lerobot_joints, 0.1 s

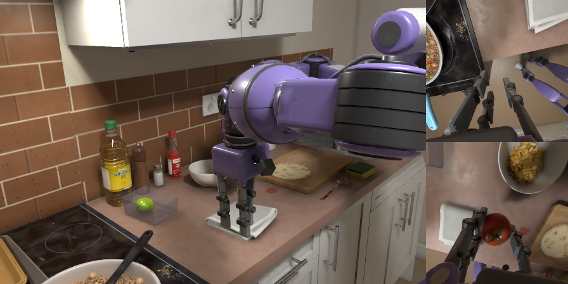R joints 67 93 -45 116 -88 86 -100, 489 -335 121, 4 -2 -100, -61 -79 -1, 55. L joints 117 65 -87 113 -78 80 -153, 509 84 165, 0 0 -100, -71 -71 0, 30. Torso joints 477. Camera 551 791 562, 2 -95 -30, -100 -1 -4
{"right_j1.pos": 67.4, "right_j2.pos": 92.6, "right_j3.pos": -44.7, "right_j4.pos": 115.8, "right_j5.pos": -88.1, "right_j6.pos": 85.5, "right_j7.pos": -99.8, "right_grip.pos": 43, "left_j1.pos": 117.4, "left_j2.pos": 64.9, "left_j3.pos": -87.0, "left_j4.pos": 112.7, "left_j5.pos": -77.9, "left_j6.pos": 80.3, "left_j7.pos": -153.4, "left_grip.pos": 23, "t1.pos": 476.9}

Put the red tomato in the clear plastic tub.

{"right_j1.pos": 73.7, "right_j2.pos": 83.6, "right_j3.pos": -47.3, "right_j4.pos": 107.6, "right_j5.pos": -91.6, "right_j6.pos": 90.3, "right_j7.pos": -100.1, "right_grip.pos": 41, "left_j1.pos": 117.4, "left_j2.pos": 65.0, "left_j3.pos": -87.0, "left_j4.pos": 112.8, "left_j5.pos": -77.8, "left_j6.pos": 80.3, "left_j7.pos": -153.4, "left_grip.pos": 23, "t1.pos": 476.8}
